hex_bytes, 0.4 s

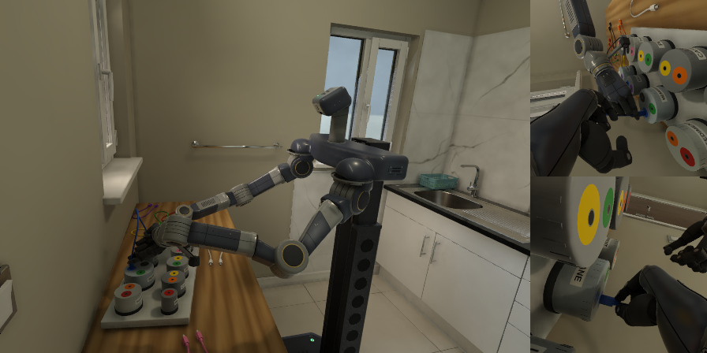R -421 563 907, -83 44 -33, 33 -9 -94, 0, tips 8 48 122, 15 61 127, 7 45 62, -11 43 56, -22 42 51. L -345 490 825, -77 64 6, -7 0 -100, 15, tips 17 -26 107, 17 -68 108, 7 -44 74, -10 -40 66, -21 -39 59. Base. Camera 1504, 2 26 97, 100 -6 0

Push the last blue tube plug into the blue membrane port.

7C382D7DC800800800FFF800800800800800800800800800800800800800800800800800800800800800D75800800800800800800800800800800800800800800800800800800
